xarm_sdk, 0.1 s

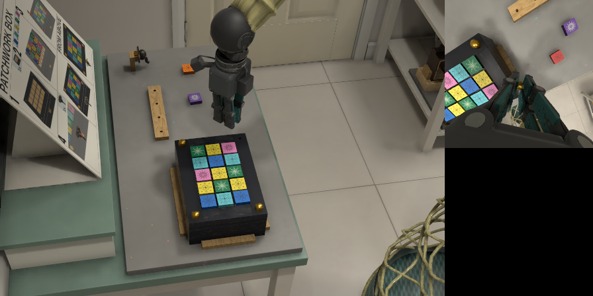R 720 17 934, 1 0 -100, -44 -90 0, 11. Camera 612 1012 1916, 8 -67 -74, -99 -15 3
arm.set_servo_cartesian([719.6, 16.5, 933.9, 180.0, -0.4, -26.2])
arm.set_gripper_position(85)

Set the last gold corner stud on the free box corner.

arm.set_servo_cartesian([692.8, 36.9, 934.7, 179.9, 0.0, -26.2])
arm.set_gripper_position(0)
